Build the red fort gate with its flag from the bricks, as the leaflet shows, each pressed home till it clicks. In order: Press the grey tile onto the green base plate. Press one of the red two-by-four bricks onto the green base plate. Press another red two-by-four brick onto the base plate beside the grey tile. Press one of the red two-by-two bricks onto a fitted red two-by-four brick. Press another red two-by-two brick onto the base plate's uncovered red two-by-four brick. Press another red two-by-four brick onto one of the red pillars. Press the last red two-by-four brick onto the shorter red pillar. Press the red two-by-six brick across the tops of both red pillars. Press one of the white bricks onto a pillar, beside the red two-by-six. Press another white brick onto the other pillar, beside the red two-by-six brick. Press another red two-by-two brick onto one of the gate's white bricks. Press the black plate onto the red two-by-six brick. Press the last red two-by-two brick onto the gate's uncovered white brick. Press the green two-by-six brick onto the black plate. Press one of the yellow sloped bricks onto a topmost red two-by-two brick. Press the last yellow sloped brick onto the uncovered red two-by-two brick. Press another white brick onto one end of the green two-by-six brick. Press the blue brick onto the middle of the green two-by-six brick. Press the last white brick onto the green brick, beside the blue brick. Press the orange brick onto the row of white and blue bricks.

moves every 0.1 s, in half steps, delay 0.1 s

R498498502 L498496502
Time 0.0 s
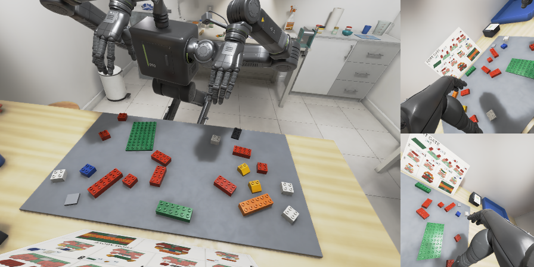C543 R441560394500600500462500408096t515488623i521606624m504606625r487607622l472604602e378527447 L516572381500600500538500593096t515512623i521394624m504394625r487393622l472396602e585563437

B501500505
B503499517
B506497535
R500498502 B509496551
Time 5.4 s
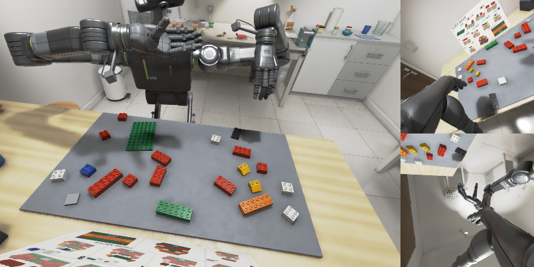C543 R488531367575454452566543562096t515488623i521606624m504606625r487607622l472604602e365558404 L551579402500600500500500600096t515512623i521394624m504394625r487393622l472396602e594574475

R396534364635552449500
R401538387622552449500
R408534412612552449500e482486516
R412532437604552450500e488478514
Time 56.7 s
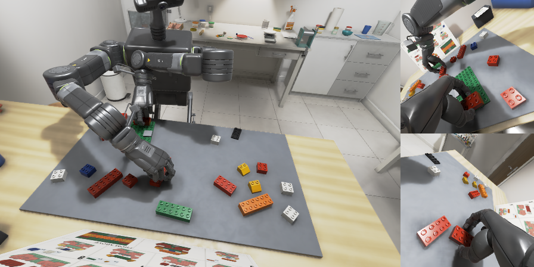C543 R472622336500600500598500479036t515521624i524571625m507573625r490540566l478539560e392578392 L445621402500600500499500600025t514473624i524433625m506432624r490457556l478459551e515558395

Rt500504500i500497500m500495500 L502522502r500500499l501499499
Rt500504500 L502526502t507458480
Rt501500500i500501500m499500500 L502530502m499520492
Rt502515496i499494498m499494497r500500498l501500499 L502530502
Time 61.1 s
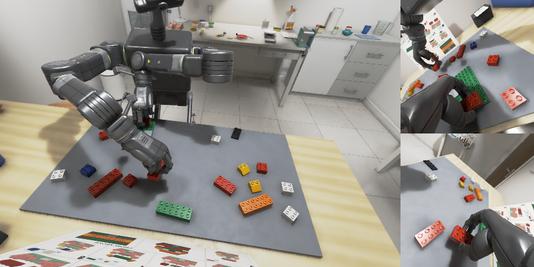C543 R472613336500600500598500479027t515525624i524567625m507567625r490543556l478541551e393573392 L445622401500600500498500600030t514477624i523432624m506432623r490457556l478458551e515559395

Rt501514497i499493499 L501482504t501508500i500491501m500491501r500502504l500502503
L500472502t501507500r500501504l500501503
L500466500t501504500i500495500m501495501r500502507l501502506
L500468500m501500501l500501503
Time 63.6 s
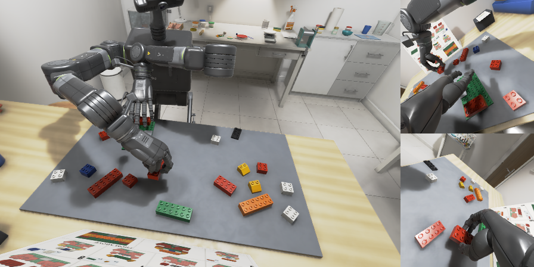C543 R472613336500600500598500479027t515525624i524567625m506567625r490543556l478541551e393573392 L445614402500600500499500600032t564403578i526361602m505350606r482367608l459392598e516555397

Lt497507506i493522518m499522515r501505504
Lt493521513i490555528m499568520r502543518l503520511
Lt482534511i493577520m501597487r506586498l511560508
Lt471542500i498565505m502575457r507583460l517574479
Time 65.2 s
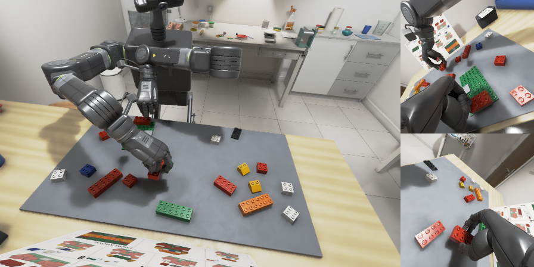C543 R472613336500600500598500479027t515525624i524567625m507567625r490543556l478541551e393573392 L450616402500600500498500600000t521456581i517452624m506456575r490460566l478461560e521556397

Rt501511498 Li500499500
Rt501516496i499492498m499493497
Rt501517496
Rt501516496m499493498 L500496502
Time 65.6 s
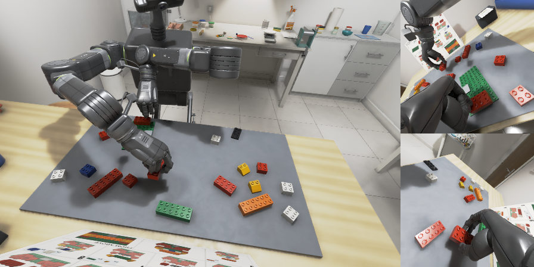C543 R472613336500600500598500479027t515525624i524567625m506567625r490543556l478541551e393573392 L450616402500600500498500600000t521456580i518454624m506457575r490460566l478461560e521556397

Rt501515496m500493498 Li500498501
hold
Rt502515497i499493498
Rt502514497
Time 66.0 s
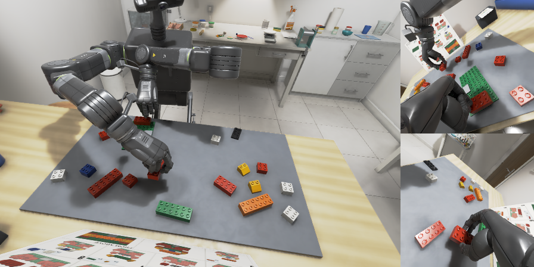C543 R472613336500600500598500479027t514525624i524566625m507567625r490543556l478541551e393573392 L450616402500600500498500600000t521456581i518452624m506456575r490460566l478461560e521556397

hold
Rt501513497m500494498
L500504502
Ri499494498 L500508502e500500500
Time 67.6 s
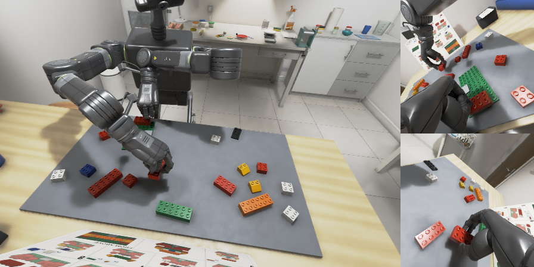C543 R472613336500600500598500479027t515525624i524567625m506567625r490543556l478541551e394573392 L450618401499600498498502600000t521457580i518457623m506457575r490460566l478461560e521557396

Rt501510498 Li499494502
Rm500495498 L499528510
L498518512i499493502
L498510512i498492503
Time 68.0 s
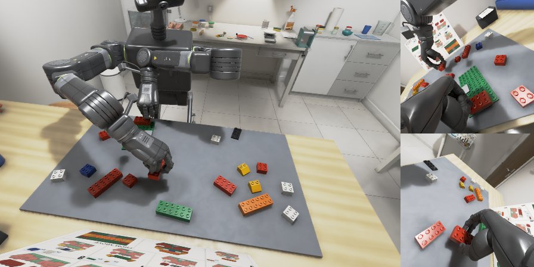C543 R472613336500600500598500479027t515525624i523567625m507567625r490543556l478541551e394573392 L450618401499600498498502600000t521457580i518456623m506456575r490460566l478461560e521557396

L498504512i498492503
L500496512i498491503
L501490510
L501484506e503482507
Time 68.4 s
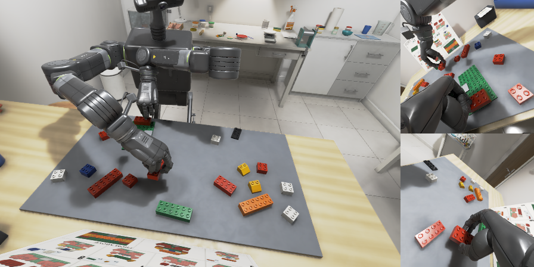C543 R472613336500600500598500479027t515525624i523567625m507567625r490543556l478541551e393573392 L450617403500600500498500600000t521456581i517448626m506456575r490460566l478461560e520556396

L499476504i500502500e503472510
L492480501i501504499e496466514
L476492499i501505499e481476507
L464504495e467488501
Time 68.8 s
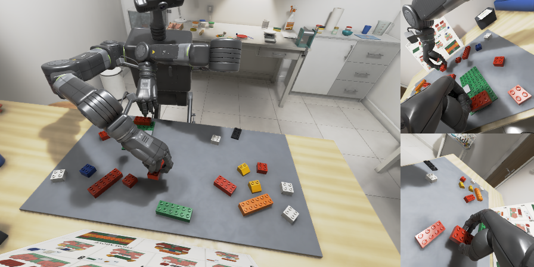C543 R472612336500600500598500479027t515525624i523567625m507567625r490543556l478541551e393573392 L449614403500600500498500600000t521456581i517450625m506457575r490460566l478461560e520551398

L458510494
L468506495
L484504500
hold
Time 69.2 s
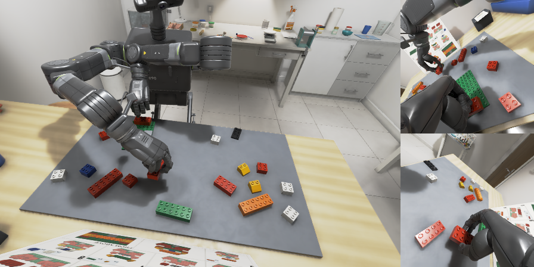C543 R472613336500600500598500479027t515525624i523567625m507567625r490543556l478541551e393573393 L442615402501600500498500600000t521456581i517452624m506457575r490460566l478461560e513550398

hold
hold
L502504502
L501510504
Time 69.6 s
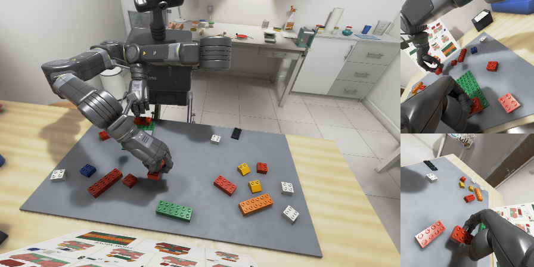C543 R472613336500600500598500479027t515525624i523567625m507567625r490543556l478541551e393573393 L442616402500600500498500600000t521456581i517452624m506457575r490460566l478461560e513550398

L501514504
L500514502
L500514502
L500516502
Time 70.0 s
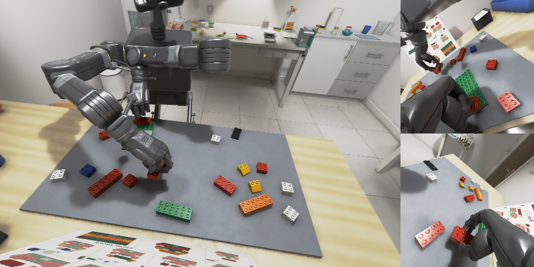C543 R472612336500600500598500479027t515525624i523567625m507567625r490543556l478541551e393573393 L442618402500600499498501600000t521456581i518453624m506457575r490460566l478461560e512552398

L499524504
L499530504
L499532506i499496501
L499534508504500499500i499494502
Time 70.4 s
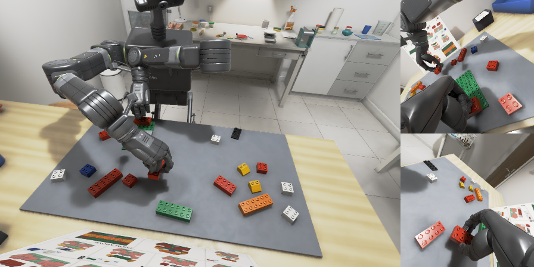C543 R472613336500600500598500479027t515525624i523567625m507567625r490543556l478541551e393573392 L442618401499600498498502600000t521456581i518457623m506457575r490460566l478461560e512552397

hold
Li498491503
hold
Li498490504
Li498488504
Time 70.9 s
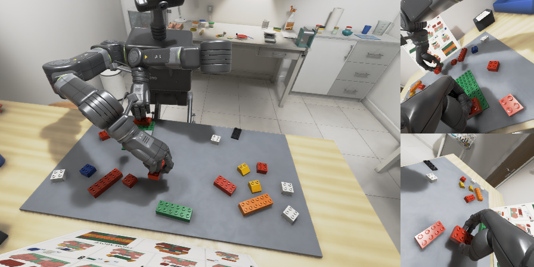C543 R472613336500600500598500479027t515525624i523567625m507567625r490543556l478541551e393573392 L442618400498600498497502600000t521456581i518458621m506457575r490460566l478461560e513553397

L498528514
L498518514
L498510514i498490504
L498504514i498488504
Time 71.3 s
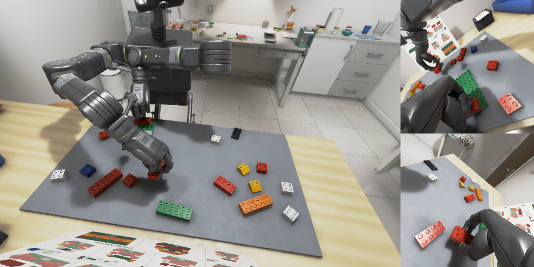C543 R472613336500600500598500479027t515525624i523567625m507567625r490543556l478541551e393573392 L442618401498600499497501600000t521456581i518454622m506457575r490460566l478461560e513553397

L498498512i499497502
L499492508i500500501
L501484504
L502476502i501505499
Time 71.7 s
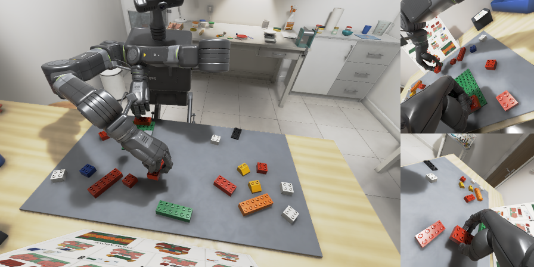C543 R472613336500600500598500479027t515525624i523567625m507567625r490543556l478541551e393573393 L442617403500600500498500600000t521456581i517450625m506457575r490460566l478461560e512552398

L510480501i500501500
L524492501
L536504499
L541508498e544502502
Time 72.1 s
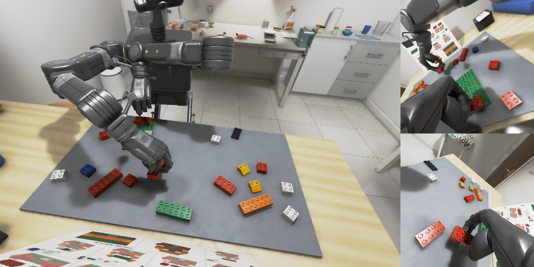C543 R472612336500600500598500479027t515525624i523567625m507567625r490543556l478541551e393573393 L445614403500600500498500600000t521456581i517452625m506457575r490460566l478461560e515550398

L531506498
L516502500
hold
hold
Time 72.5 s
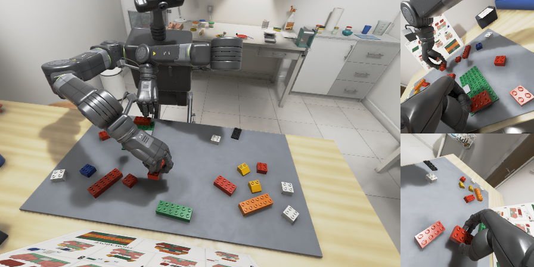C543 R472612336500600500598500479027t515525624i523567625m507567625r490543556l478541551e393573392 L450615402500600500498500600000t521456581i517452625m506457575r490460566l478461560e521550399

hold
L500504502
L500510502
L498514502
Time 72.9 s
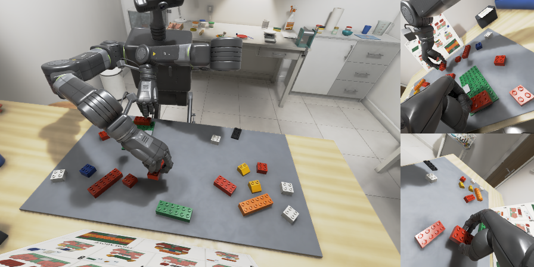C543 R472613336500600500598500479027t515525624i523567625m507567625r490543556l478541551e393573392 L450616402500600500498500600000t521456581i517452625m506457575r490460566l478461560e521551399

L498514502
L500514502
L499518504
L499524504
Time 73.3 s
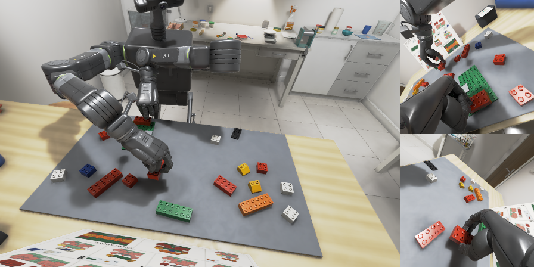C543 R472612336500600500598500479027t515525624i523567625m507567625r490543556l478541551e393573393 L450618402499600499498501600000t521456581i517453624m506457575r490460566l478461560e520552398

L499532504
L499536506
L499538508
hold
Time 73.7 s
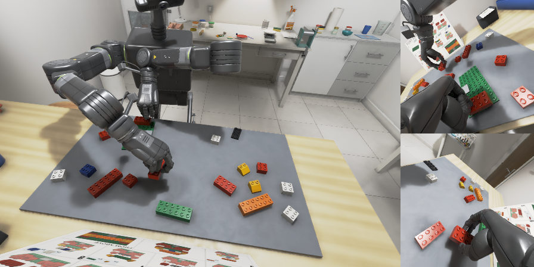C543 R472613336500600500598500479027t515525624i523567625m507567625r490543556l478541551e393573392 L450618401498600498497502600000t521456580i518457623m506457575r490460566l478461560e521553398

Li499494502
Li499493502
Li498490503
Li498489504
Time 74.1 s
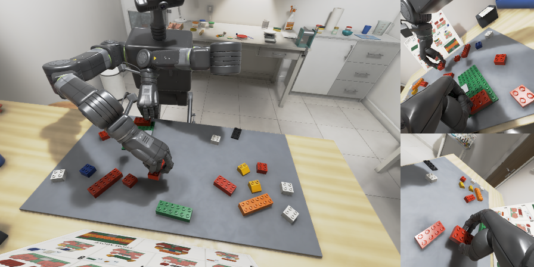C543 R472613336500600500598500479027t515525624i523567625m507567625r490543556l478541551e393573392 L450619401498600498497501600000t521457580i518457623m506457575r490460566l478461560e521553397

L499524508i498488504
L499516510
L498510512i498490503
L498504512i498490503
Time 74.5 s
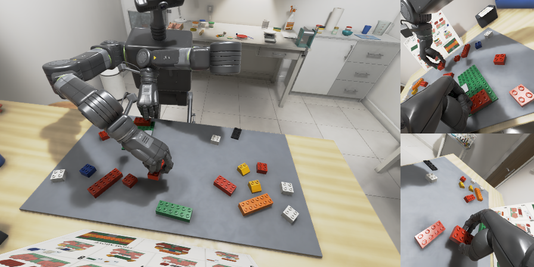C543 R472613336500600500598500479027t515525624i523567625m507567625r490543556l478541551e393573392 L450619402499600499498501600000t521456581i518454624m506457575r490460566l478461560e520553398

L501498510i498490503
L501492508
L501484504500500498500
L499476504i500501500
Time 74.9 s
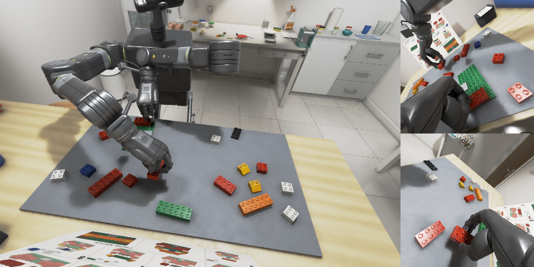C543 R472613336500600500598500479027t515525624i523567625m507567625r490543556l478541551e393573392 L450618403500600500498500600000t521456581i516445627m506457575r490460566l478461560e520552398

L492478501i501506498
L476490497i501507498
L464500495
L458504494i500503499e462502497
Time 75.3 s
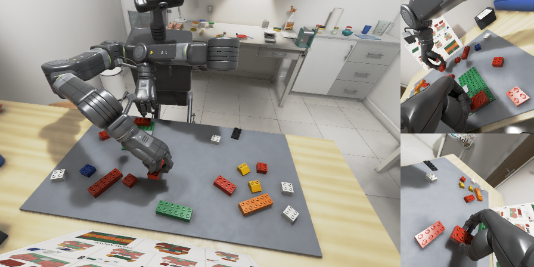C543 R472612336500600500598500479027t515525624i523567625m507567625r490543556l478541551e393573393 L447615402500600500498500600000t521456581i517451625m506457575r490460566l478461560e518551398

L468504497i500501500e470498500
hold
hold
hold
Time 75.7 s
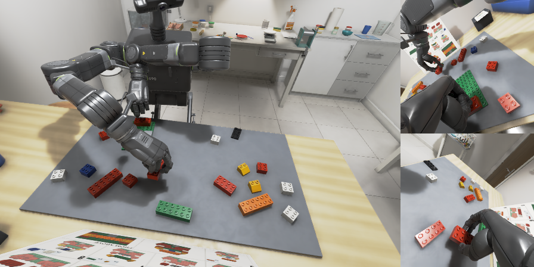C543 R472613336500600500598500479027t515525624i523567625m507567625r490543556l478541551e393573392 L442616402500600500498500600000t521456581i517452625m506457575r490460566l478461560e512550398

hold
L500504498
L501510496
L502514498
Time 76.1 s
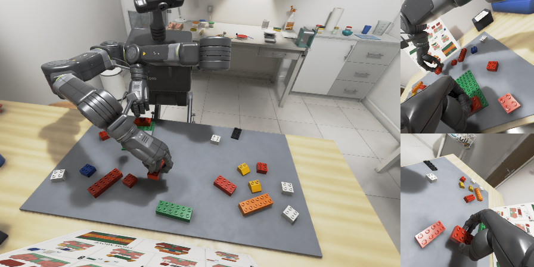C543 R472612336500600500598500479027t515525624i523567625m507567625r490543556l478541551e393573392 L442616401500600500498500600000t521456581i517452625m506457575r490460566l478461560e512551398

L502514502
L502514502
L500514502
L500518502
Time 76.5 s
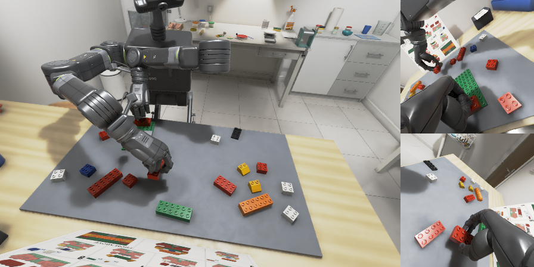C543 R472613336500600500598500479027t515525624i523567625m507567625r490543556l478541551e393573392 L442619401500600500498500600000t521456581i517453624m506457575r490460566l478461560e512552397

L499524504
L499528506
L499530506i499496501
L499530508
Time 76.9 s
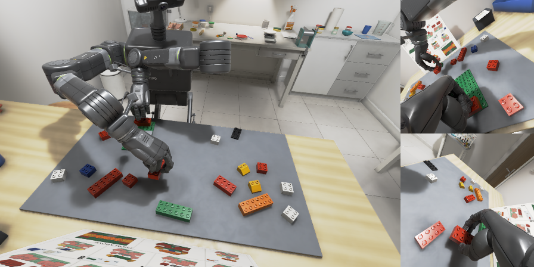C543 R472613336500600500598500479027t515525624i523567625m507567625r490543556l478541551e393573392 L442619400499600498497502600000t521456580i518456623m506457575r490460566l478461560e512553397

hold
Li499495502
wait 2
L498520512i499494502
L498512514i499493503
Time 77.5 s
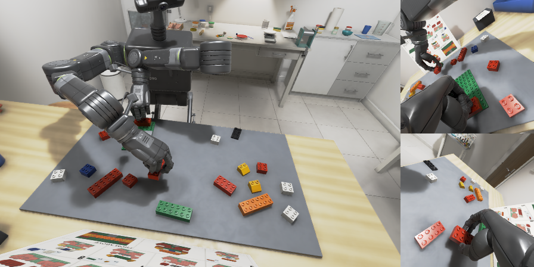C543 R472613336500600500598500479027t515525624i523567625m507567625r490543556l478541551e393573392 L442619400499600498497502600000t521456581i518457623m506457575r490460566l478461560e513553397

L498506514
L498500514
L498494512i499496501
L499486508i499496501
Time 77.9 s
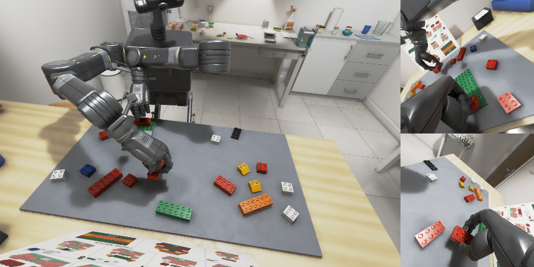C543 R472613336500600500598500479027t515525624i523567625m507567625r490543556l478541551e393573392 L442618402500600500498500600000t521456581i517450625m506457575r490460566l478461560e512553397

L499478504500502500500i500498500
L504476503i500503499
L518486501i500502500
L531496498
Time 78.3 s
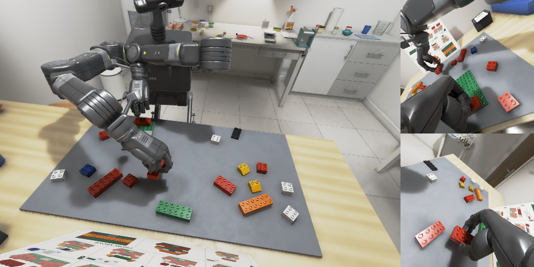C543 R472612336500600500598500479027t515525624i523567625m507567625r490543556l478541551e393573392 L442615402500600500499500600000t521456581i517450625m506457575r490460566l478461560e513551398

L539502495i500503499
L539504497i500502499e540498506
L526502500e528500504
Li500501500e510502501
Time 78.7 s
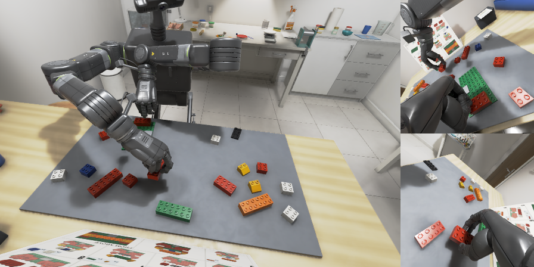C543 R472613336500600500598500479027t515525624i523567625m507567625r490543556l478541551e393573392 L450615401500600500499500600000t521456581i517452624m506457575r490460566l478461560e520551398

Li500502500
Li500501500
Li500499500
hold
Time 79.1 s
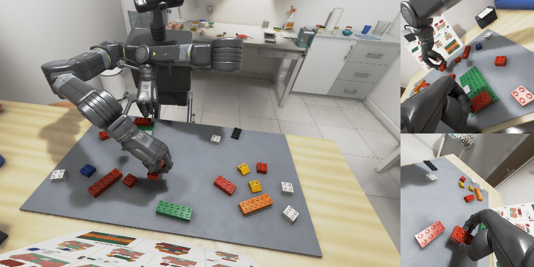C543 R472613336500600500598500479027t515525624i523567625m507567625r490543556l478541551e393573392 L450615401500600500499500600000t521456581i517453624m506457575r490460566l478461560e522551399

L500500502
L500506500
L500510500i500498501
L500514502
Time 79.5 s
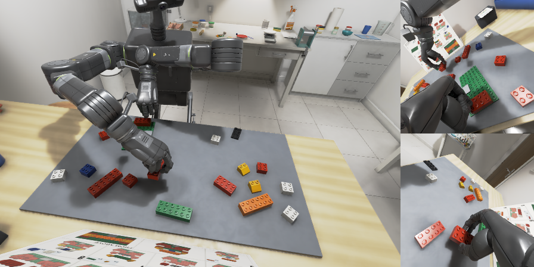C543 R472613336500600500598500479027t515525624i523567625m507567625r490543556l478541551e393573392 L450616401500600500499500600000t521456580i518454624m506457575r490460566l478461560e521551398

L500514502
L500514502
L500514502
L499518504
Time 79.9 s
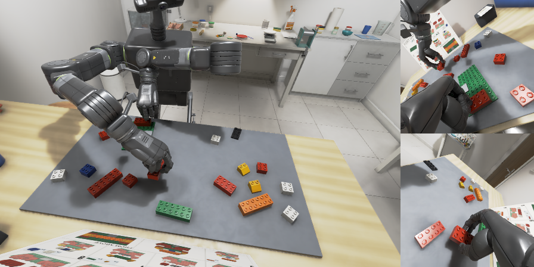C543 R472613336500600500598500479027t515525624i523567625m507567625r490543556l478541551e393573392 L450619401500600500498500600000t521456581i518453624m506457575r490460566l478461560e521553398

L499526504
L499530506502500498500i499497501
L499534506
hold
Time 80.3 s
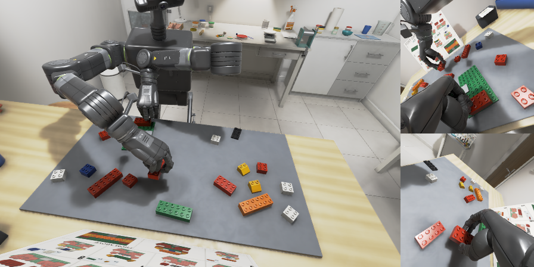C543 R472613336500600500598500479027t515525624i523567625m507567625r490543556l478541551e393573392 L450619400499600498498502600000t521456580i518456623m506457575r490460566l478461560e521554397

hold
Li498493502
hold
Li498490503
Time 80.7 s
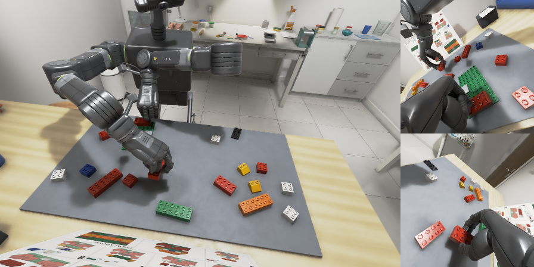C543 R472613336500600500598500479027t515525624i523567625m507567625r490543556l478541551e393573392 L450619400498600498498502600000t521457580i518457623m506457575r490460566l478461560e521554397

L499526510i498489504
L499518510i497488504
L498510512i498490503
L500504512i498490503
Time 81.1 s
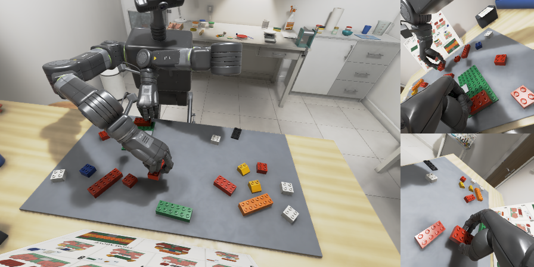C543 R472613336500600500598500479027t515525624i523567625m507567625r490543556l478541551e393573392 L450619400499600499498501600000t521456581i518454624m506457575r490460566l478461560e521554397

L500498512e498490502
L501492508
L501484506
L500476502
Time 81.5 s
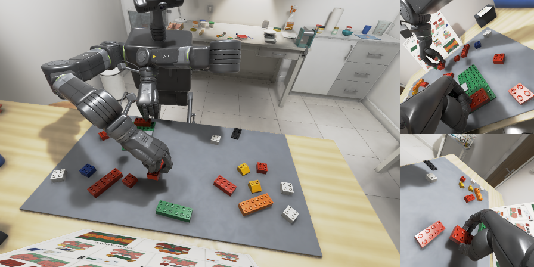C543 R472613336500600500598500479027t515525624i523567625m507567625r490543556l478541551e393573392 L450618402500600500498500600000t521456581i516446626m506457575r490460566l478461560e520552398

L500474502i501505499
L500480502i501506498
L500486502i501506498
L500486502
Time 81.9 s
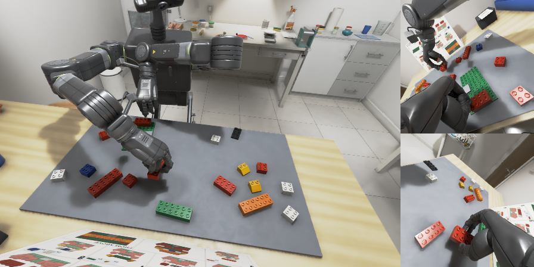C543 R472612336500600500598500479027t515525624i523567625m507567625r490543556l478541551e393573392 L450614402500600500498500600000t521456581i517451625m506457575r490460566l478461560e521550399

L500488502
hold
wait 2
Lt500500502i500497501
Lt499502517i499483504m500499511
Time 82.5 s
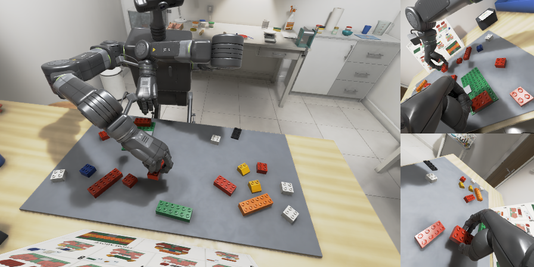C543 R472613336500600500598500479027t515525624i523567625m507567625r490543556l478541551e393573392 L450612402500600500498500600000t521456581i517452624m506457575r490460566l478461560e521549399

Lt497519538i501466505m499489532
Lt495542539i504455500m499461546l501500500
Lt496551522i505462496m501441535
Lt498533506i505478496m502451515
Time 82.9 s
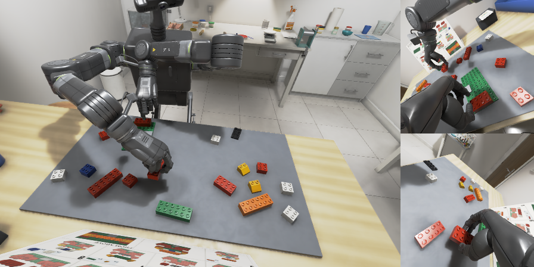C543 R472613336500600500598500479027t515525624i523567625m507567625r490543556l478541551e393573392 L450612402500600500498500600028t518474618i518418629m505443610r490460566l478461560e521549399

Lt499517499i504490497m501476502
Li502496499m500492500
Lt500504499
Lt500498501i500501501m500500499
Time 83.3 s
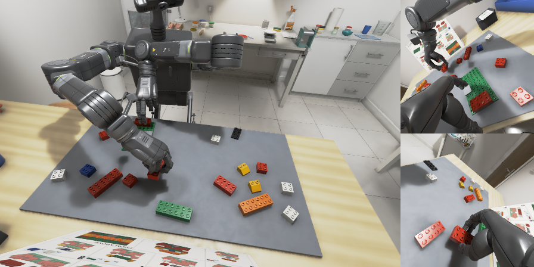C543 R472613336500600500598500479027t515525624i523567625m507567625r490543556l478541551e393573392 L450612402500600500498500600096t515510624i524394624m506395626r490460566l478461560e521549399

L508498497t500492501i500510502m500506500
L521498491t500488501i500512501m500512500
R497498504500502500500 L543496482500502500500t500488500i500512500m500512500
R495496509500508500500 L565496471500504500500t500490500i500509500m500512500
